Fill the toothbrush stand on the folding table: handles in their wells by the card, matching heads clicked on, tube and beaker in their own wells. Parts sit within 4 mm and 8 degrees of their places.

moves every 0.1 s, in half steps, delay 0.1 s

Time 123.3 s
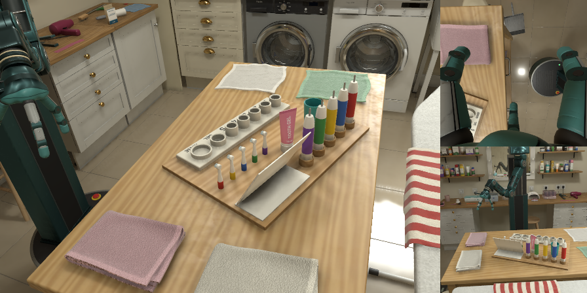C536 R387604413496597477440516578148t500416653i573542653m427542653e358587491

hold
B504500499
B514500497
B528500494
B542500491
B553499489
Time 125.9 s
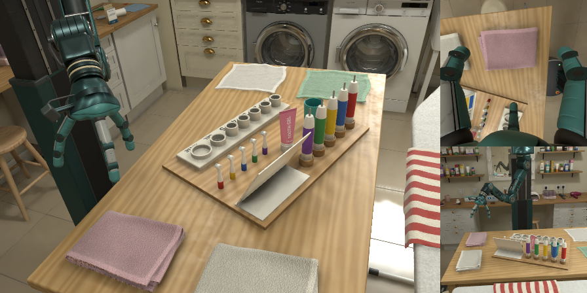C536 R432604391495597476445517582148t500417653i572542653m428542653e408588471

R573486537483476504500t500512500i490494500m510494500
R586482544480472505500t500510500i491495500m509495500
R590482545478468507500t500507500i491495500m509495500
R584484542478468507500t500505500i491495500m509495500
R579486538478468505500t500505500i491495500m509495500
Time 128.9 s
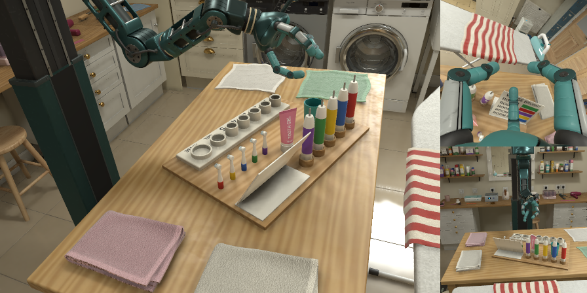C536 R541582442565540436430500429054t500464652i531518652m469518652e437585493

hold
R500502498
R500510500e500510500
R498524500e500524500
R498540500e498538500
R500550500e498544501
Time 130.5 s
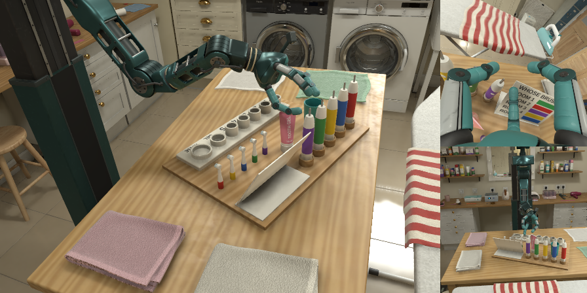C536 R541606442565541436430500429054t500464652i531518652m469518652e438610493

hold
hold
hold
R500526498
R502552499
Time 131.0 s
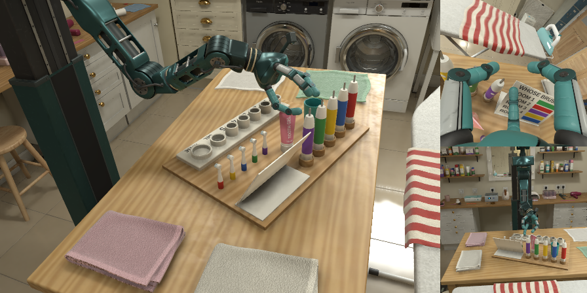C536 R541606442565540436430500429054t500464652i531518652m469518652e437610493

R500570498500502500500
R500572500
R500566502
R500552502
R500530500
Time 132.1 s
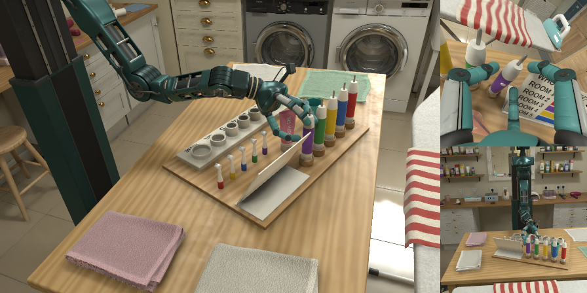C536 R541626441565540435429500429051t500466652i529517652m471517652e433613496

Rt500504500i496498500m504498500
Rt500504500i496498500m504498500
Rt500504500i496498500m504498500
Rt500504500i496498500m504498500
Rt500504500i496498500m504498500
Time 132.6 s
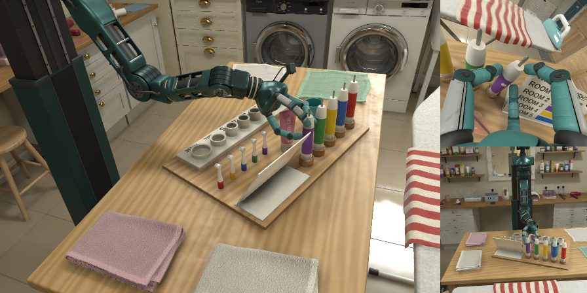C536 R541626441565540435429500429038t500472652i524514652m477514652e433613496

Rt500504500i496498500m504498500
Rt500499500i496498500m501500500
Rt500501500i499499500m502499500
Rt500505498i494497497m507496497
Rt500511496i490494495m511493495
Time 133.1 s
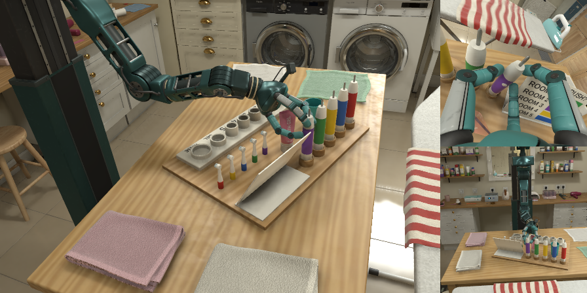C536 R541626441565541435429500429032t500473653i520511652m479512653e433613496

Rt500513495i488493494m514492493
R502490500501500504500
R506472501503502513500i491494495m512492494
R508450502504502517500i492495496m510493495
R503434503504502516500i493495496m509493495
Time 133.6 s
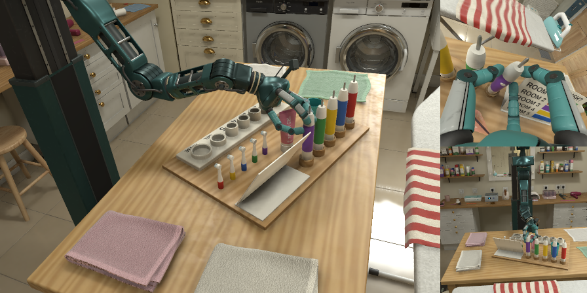C536 R542621441561547436429496430028t500473653i517510651m482510651e437610494

R496418507501502511500i493495496m509493495
R488400514i493494497m508493496
R479394528i494494497m507493496
R469398544i494494497m507493496
R459416564i494494497m506493496
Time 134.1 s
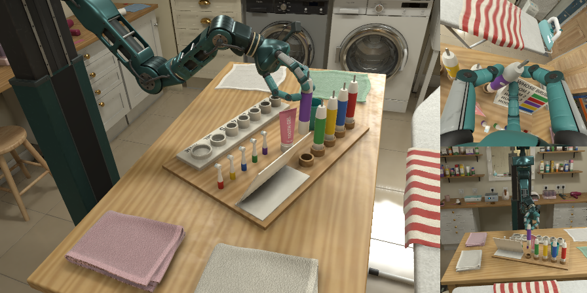C536 R538597447558550436429493430027t500473653i516509651m483510651e443606494

R451438581i494493497m506492496
R448466594i495493497m506492497
R450492603i495493497m506492497
R451514607i495492496m505491496
R453530606502498500500i495492497m505491496
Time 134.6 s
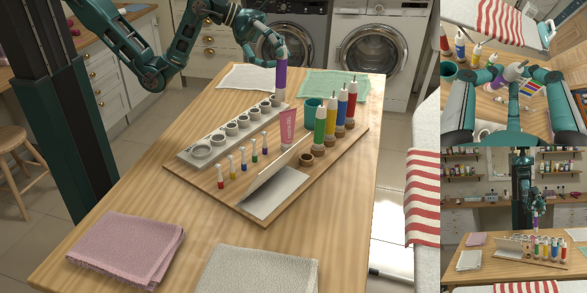C536 R525589471558550436429493430027t500473653i516510651m483510651e440611505

R454544602i496492497m505491496
R457554597i496492497m505491496
R461560589i496492496m504491496
R466564578i496492497m504491497
R476562556i497492497m504491496
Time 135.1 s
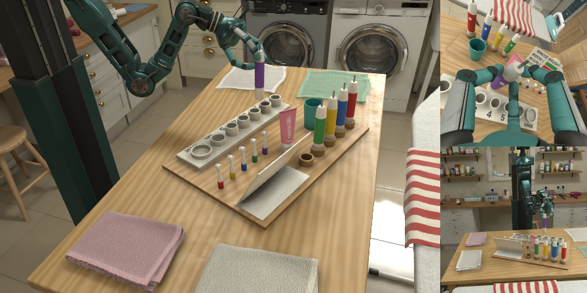C536 R514603495559550436429493430027t500473653i516509651m483510651e423621517

R489554528t500514494i497492497m504491496
R498538510i497492497m504491496
Ri497492497m503491497
Ri498491497m503491497
Ri498491497m503491497
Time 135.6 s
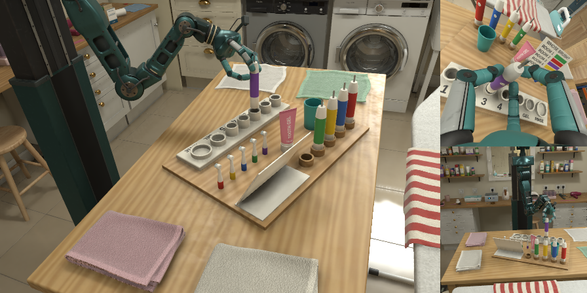C536 R513611499559550436429493430027t500473652i517510651m483510651e416623518

Ri498491497m503491497
R498502500498496500500i498491498m503491497
R497506497499492498500i498491498m503491497
R495510497499490498500i498491498m503491497
R495514497499490498500i497491497m503491497
R496518499499492498500i497491497m503491497
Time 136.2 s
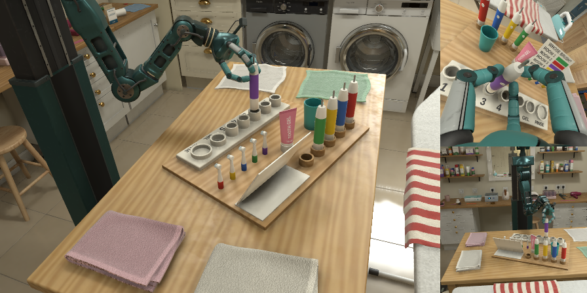C536 R512613499563549440434493425027t500473652i517510651m483510651e412624517

R498526500i497491497m503491497
R500532500500498500500i498491497m503491497
R500538500i498491497m503491497
R500532500t500515494i498491497m503491497
Ri498491498m503491497
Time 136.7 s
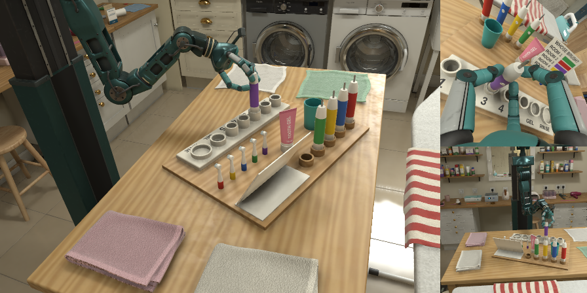C536 R512621498565548441435493424027t500473652i517510651m483510651e406625517

R500504502i498491498m503491497
Ri498491498m503491498
R500502500i498491498m503491498
Rt500507497i499496499m501496499
Rt500501500i499500500m500500499
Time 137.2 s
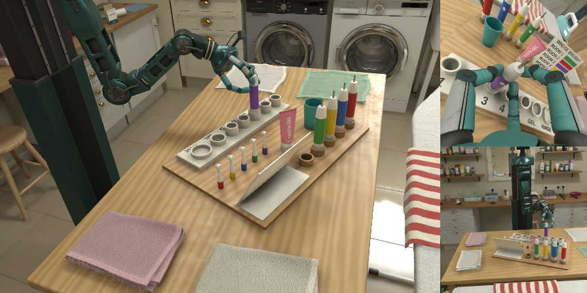C536 R512621499565548441435493424028t500473652i517510651m483510651e406625517

Rt500499500i501500500m499501500
Rt500499500i501501500m498501500
Rt500498499i502501499m497502500
Rt500498499i502501499m497502500
Rt500496500i507504501m493504501
Ri507504501m493504501
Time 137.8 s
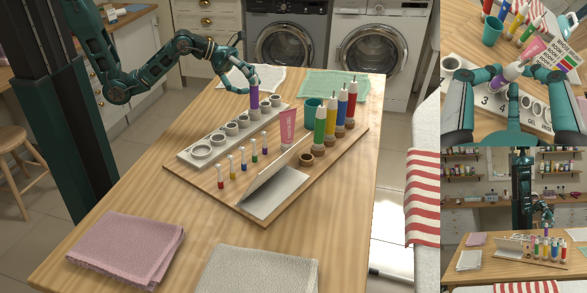C536 R512622499565548441435493424034t500469652i520511651m480512651e406625517

Rt500500501i506503501
Rt500501500i503502501m497502501
hold
hold
R500478500t500496500i504503500m495503500
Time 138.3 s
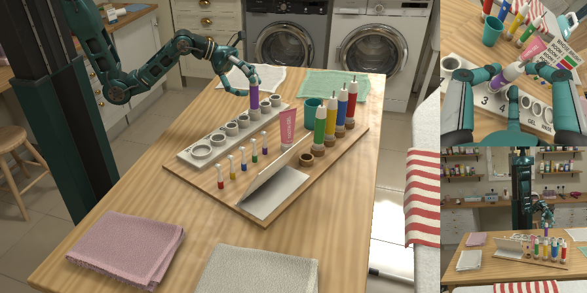C536 R512622499565548441435493424046t500468652i527515652m473515652e406625517

R500456500
R503454495500498500500
R512466486500496500500
R528474462500490498500
R545476437501482496500
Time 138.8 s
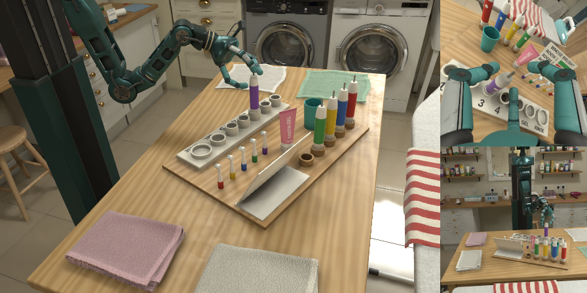C536 R515612495567548443438494422055t500465653i531518652m469518652e413624515

R558482417501476496500
R566486409501470494500
R571492406502468492500
R571498404502466492500
R573502407502466492500
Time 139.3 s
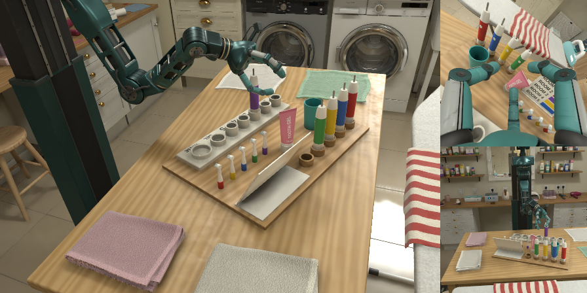C536 R532609473582545463460497408055t500464653i531518652m469518652e427617501

R572506409501468494500
R571512415501472494500
R564518423501476494500
R549516442501484496500
R534510463
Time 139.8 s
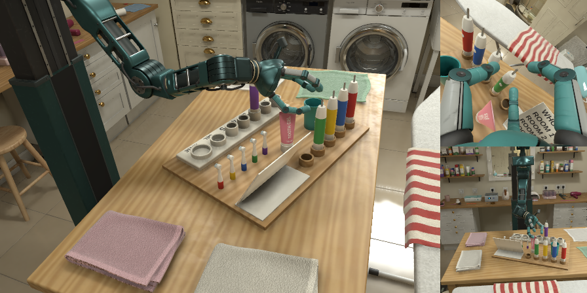C536 R550612452590540484482500402055t500464653i531518652m469518652e442602482

R516506483
R505504495
hold
hold
hold
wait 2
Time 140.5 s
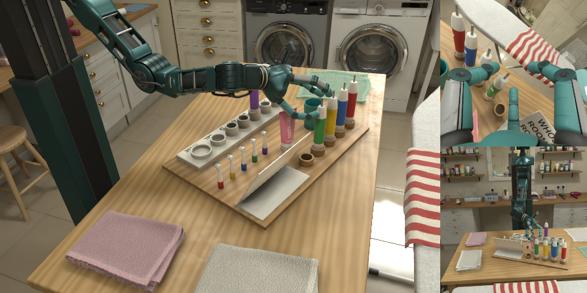C536 R552613450590541484483500402055t500464653i531518652m469518652e444599480

hold
R502528500
R502556500500498500500
R501566502
R500554500
R500532500
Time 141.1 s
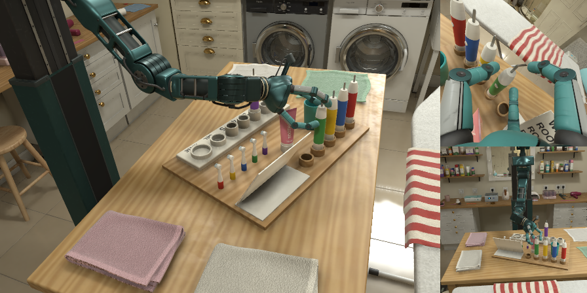C536 R552623450590541485484500401055t500464653i531518652m469518652e444599480

R498510500
hold
hold
hold
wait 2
R502498500
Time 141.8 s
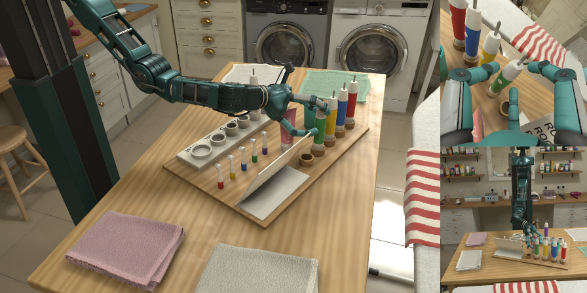C536 R552626450590541485483500401055t500464653i531518652m469518652e443599480

hold
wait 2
Rt500505500i496498500m504498500
hold
Rt500505500i496498500m504498500
Rt500505500i496498500m504498500
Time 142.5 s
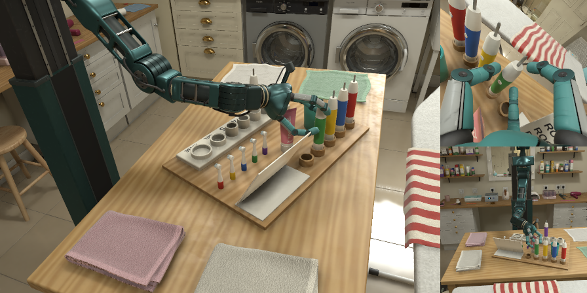C536 R552625450590541485484500401048t500469653i528516652m472516652e444599480

Rt500505500i496498500m504498500
Rt500505500i496498500m504498500
Rt500505500i496498500m504498500
Rt500505500i496498500m504498500
Rt500500499i496498500m500500499
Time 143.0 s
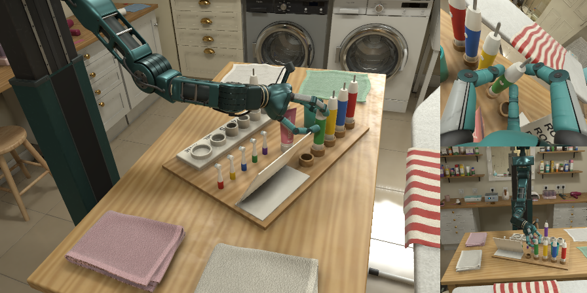C536 R552626450590541485484500401036t500475653i523513652m476514653e444599480

Rt500503499i498499499m503498499
Rt500507497i493496497m508495497
Rt500512496i489494495m513493495
R500490500499502504500t500513495i487493494m514492494
R503474503495502511500i489493495
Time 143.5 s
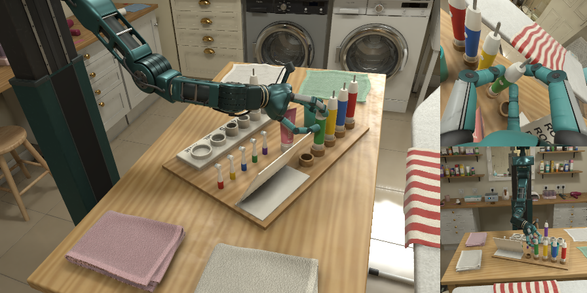C536 R552625450590541485483500401032t500476653i520511652m478513652e444599480

R505462505492502517500
R503460505492502515500i491495496m511493495
R496466517495502511500m509493496
R486470538i492494496m508494496
R478470565i492494496m507494496
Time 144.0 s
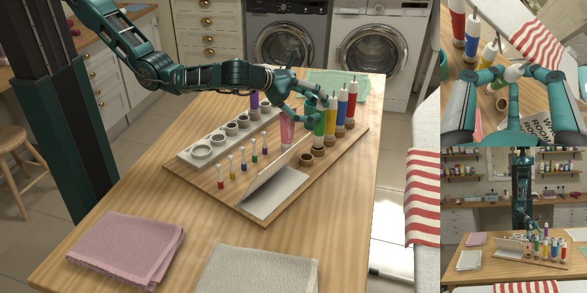C536 R552617453584550481482492402029t500475653i518511651m481511651e445599483

R470468585i493494496m507493496
R469462599i493494496m507493496
R468460603i493493496m507493496
R471456602i494493496m506493496
R475454601i494493496m506492496
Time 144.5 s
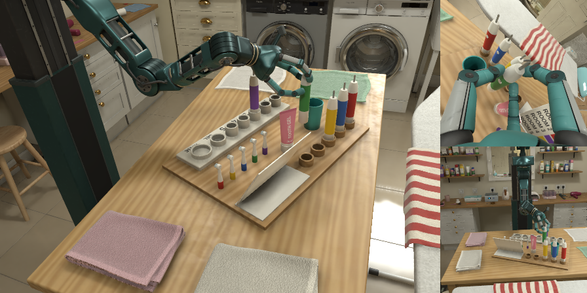C536 R544608476584550481482492402029t500475653i518510651m481511651e439609496

R476462603i494493496m506492496
R475480607i494492496m506492496
R471500610t500514494i495492496m506492496
R467514607i495492497m505491496
R469522593500498498500i495492497m505491496
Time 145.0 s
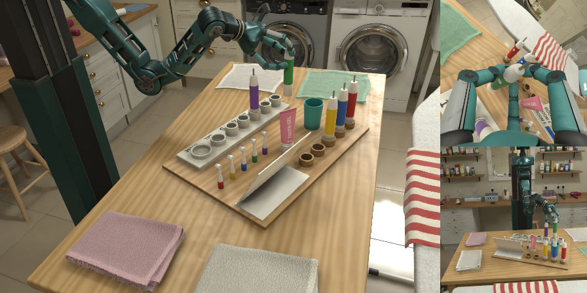C536 R537603504584550480482492402029t500475653i518510651m481511651e434615509

R473526574i495492497m505491497
R482526547i495492497m505491497
R490528522i496492497m505491497
R497524505i496492497m504491497
Ri496491497m504491497
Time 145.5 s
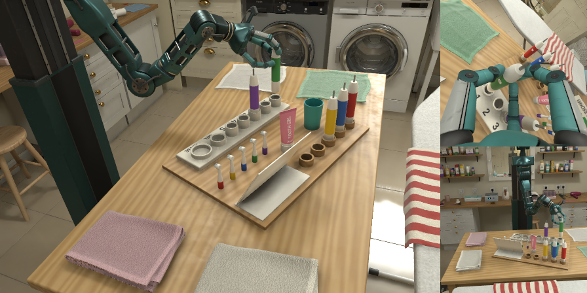C536 R532610518585550481482493402029t500475653i518511651m481511651e427619514

R500502498t500515494i496491497m504491497
Ri497491497m504491497
Ri497491498m503491497
R500502500500496500500i497491498m503491497
R500506500500492500500i497491497m503491497
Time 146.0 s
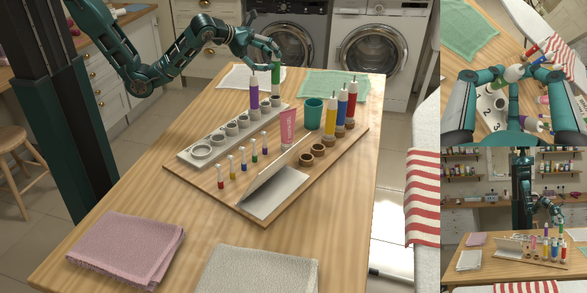C536 R532611518585550482484493402029t500475653i519511651m481511651e426619514

R500510498500488500500i497491497m503491497
R499512498500488502500i497491497m503491497
R499518498498492501500i497491497m503491497
R500526498i497491497m503491497
R500534500i497491497m503491497
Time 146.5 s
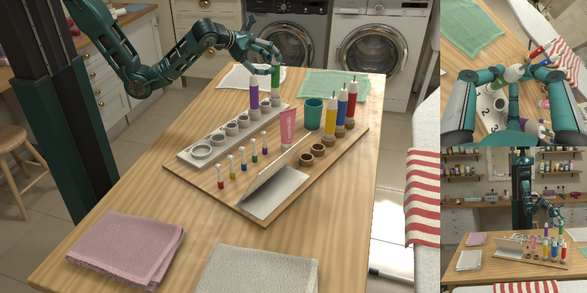C536 R532615517586550488491492401029t500475653i518511651m481511651e425620513

R500538502i497491497m503491497
R500532502i497491497m503491497
Ri497491497m503491497
Ri497491497m503491497
Ri497491497m503491497
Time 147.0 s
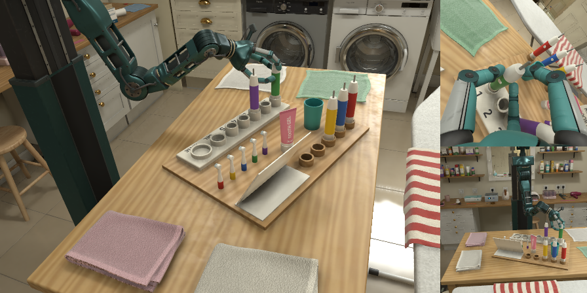C536 R532621518586550488491492401029t500475653i518511651m481511651e423621513

R500502500i497491497m503491497
Rt500508497i498495499m501495499
Rt500501500i500500501m500500501
Rt500499500i501500500m499501500
Rt500498500i501501500m498501500
Rt500498499i502501499m497502499
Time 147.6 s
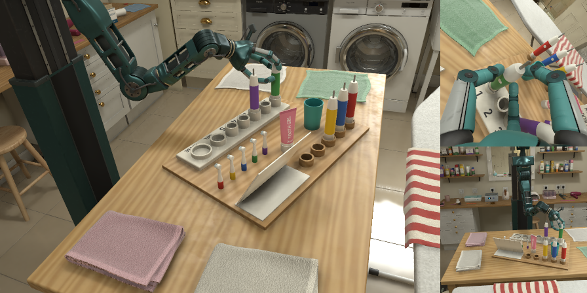C536 R532621518586550488491492401032t500473653i520512652m480512651e422621513

Rt500498500i502501500m497502500
Rt500497500i503502500
R500500500t500498500m498501501
Ri503502501m498501501
Rm498501501
Ri502501501m498501501
Rt500501500
hold
R500488500t500495500i505503500m495503500
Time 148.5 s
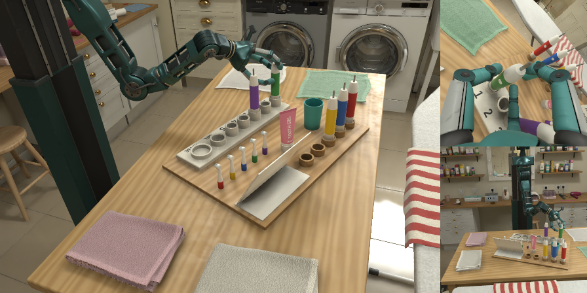C536 R532622518586550488491492401042t500470653i525514652m475514652e422621513

R500466500t500494500i506503500m494503500
R505454497
R512456495
R529466483
R556474466
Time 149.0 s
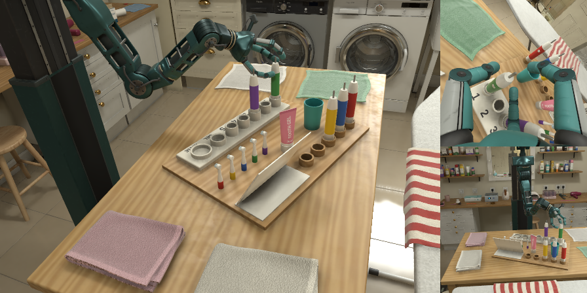C536 R535612516586550488491492401054t500464653i531518653m469518653e429618512

R578482451
R590488444502506499500
R593494441505512497500
R594498439505520497500
R590500436505526495500
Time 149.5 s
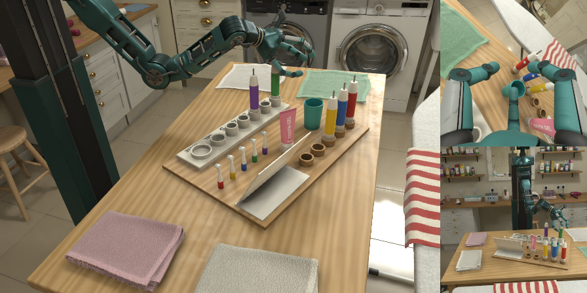C536 R558610502585550483483494402054t500464653i531518653m469518653e446607506

R588504435503530495500
R583508432503528495500
R577512433505526495500
R564512442505520495500
R548510463503512497500
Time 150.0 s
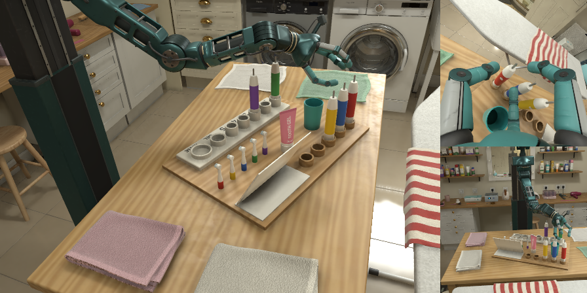C536 R578611485581548466461500408054t500464653i531518653m469518653e460591502

R530506481
hold
hold
hold
hold
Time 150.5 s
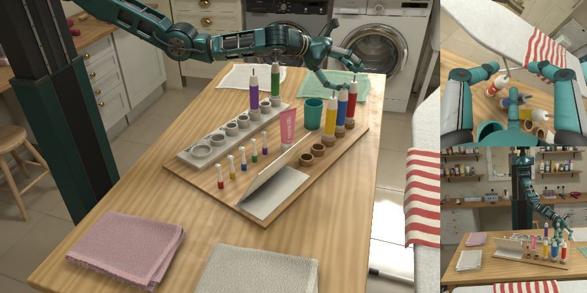C536 R582612482581547464459500409054t500464653i531518653m469518653e464586501

R500502500
R500506500
R500528500
R500552500
R500562500
R500554500
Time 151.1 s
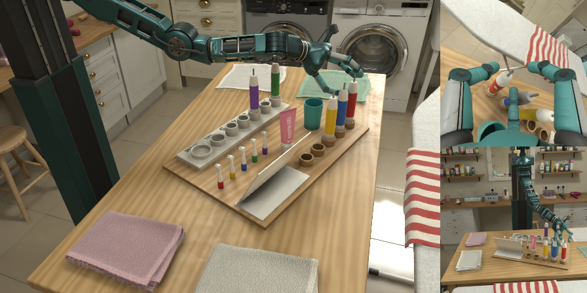C536 R582620482581547464459500409054t500464653i531518653m469518653e465585501

R500532500
hold
hold
hold
hold
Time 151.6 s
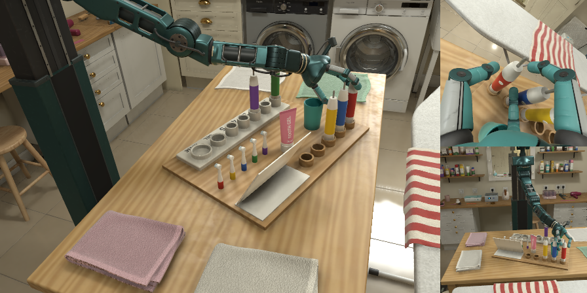C536 R582625482581547464459500409054t500464653i531518653m469518653e466583500

Rt500504500i497499500m502499500
Rt500506500i496497500m504497500
Rt500506500
Rt500506500i496497500m504497500
Rt500506500i496497500m504497500
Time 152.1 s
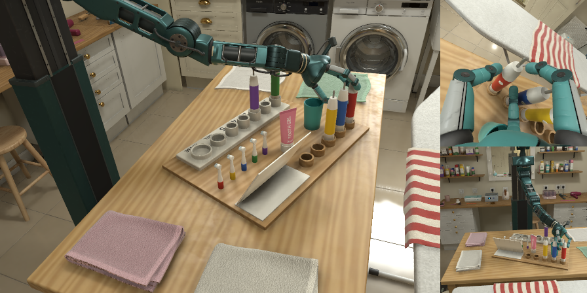C536 R582625482581547464459500409044t500471653i526515653m473515652e466583500

Rt500506500i496497500m504497500
Rt500506500i496497500m504497500
Rt500506500i496497500m504497500
Rt500501499i495497500m500500499
Rt500505498i496498498m505497498
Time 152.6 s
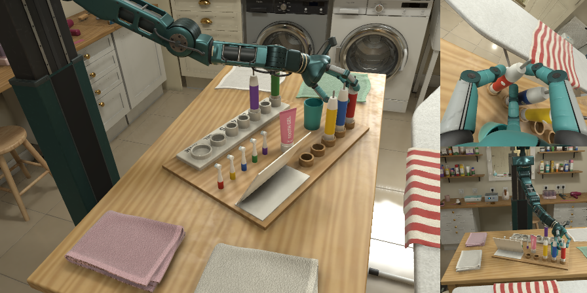C536 R582625482581547464459500409034t500476654i522513653m476514653e466583500

Rt500509496i491495496m510494496
Rt500514494i487493493m515491493
R500498500500502502500
R502486500500502508500
R505472503500502516500i489494495
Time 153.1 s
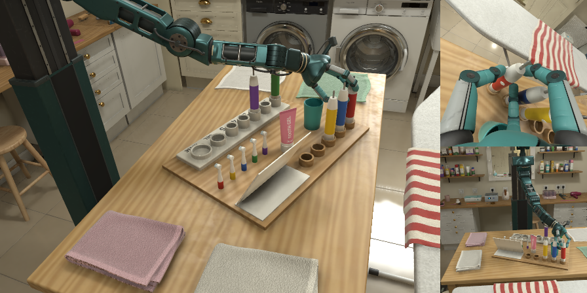C536 R582625482579550464459499409030t500476653i519511652m479512652e466582501

R510462502501502521500m512492495
R505462505501502521500m510493495
R495470511500502515500i491494496m509493496
R483478518i491494495m508494496
R466482531500500502500i491493496m507494497
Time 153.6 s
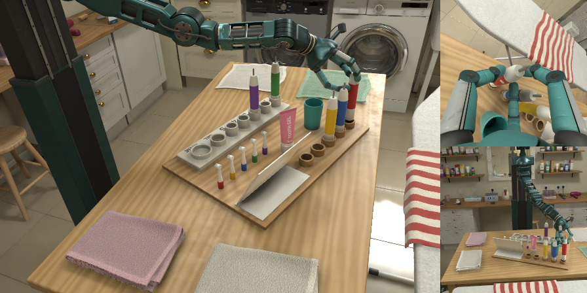C536 R582617484570560463458493410028t500476653i519511651m482511651e468578502

R453482542i491493495m506494497
R439482553i492493496m506494497
R425478560i492493496m506493497
R411474560i492492496m506493497
R402468554i492492496m506493497
